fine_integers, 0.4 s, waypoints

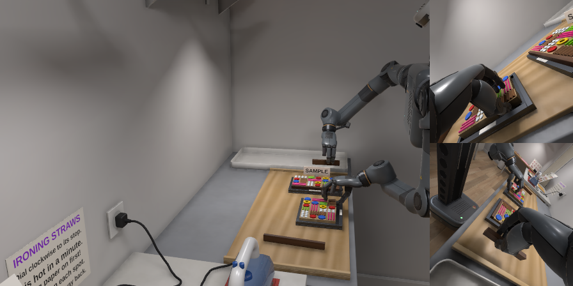R 400 -454 97, 1 -1 -100, -5 100 -1, 7, tips 17 36 123, 25 59 125, 6 59 124, -14 42 56. L 364 -74 55, 41 3 -91, -91 -5 -41, 36, tips 18 -20 124, 26 -74 124, 6 -73 124, -14 -43 56. Base. Camera 280 1515 709, 33 -91 -26, -94 -33 -3
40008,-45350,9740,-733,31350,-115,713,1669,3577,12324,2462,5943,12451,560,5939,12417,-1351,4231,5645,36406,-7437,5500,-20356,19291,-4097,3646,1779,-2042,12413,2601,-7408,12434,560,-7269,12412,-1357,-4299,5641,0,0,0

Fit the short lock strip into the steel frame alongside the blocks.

40034,-45350,9685,-739,31355,-100,0,1773,4576,12002,2462,5400,12281,560,5460,12230,-1340,4236,5634,35871,-7707,7610,-20351,19283,-4106,3256,1787,-2343,12300,2582,-7424,12520,560,-7261,12415,-1357,-4249,5941,9,-1,-3
